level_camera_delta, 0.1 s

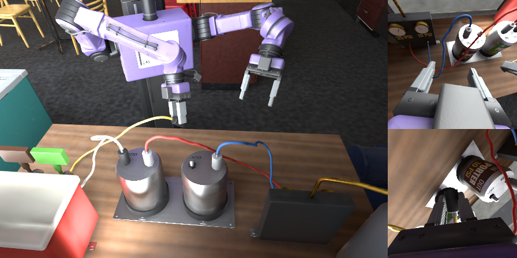R -74 565 648, 5 88 -46, 68 -37 -63, 28. L 168 459 609, -29 75 -60, -90 0 44, 75. Base. Camera 1543, -3 69 73, 100 4 0

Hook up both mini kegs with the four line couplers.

R511483471487486514490 L500500500 B500500500
